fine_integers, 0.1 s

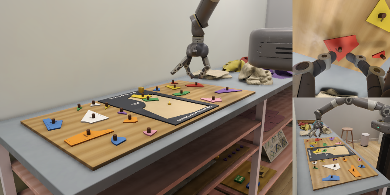R 742 -336 72, 8 -4 -100, 87 49 5, 21, tips 0 -23 176, 30 123 159, 0 21 178, -30 123 159. Base. Camera -153 670 315, 77 -58 -26, -60 -80 -3
74186,-33645,7160,15496,26302,10,2134,0,-2334,17584,3034,12266,15890,0,2130,17818,-3034,12261,15894,0,0,0

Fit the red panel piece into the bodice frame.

74139,-33842,6897,15627,26146,-90,2146,0,-2349,17580,3034,12471,15676,0,2140,17813,-3034,12467,15679,1,0,2
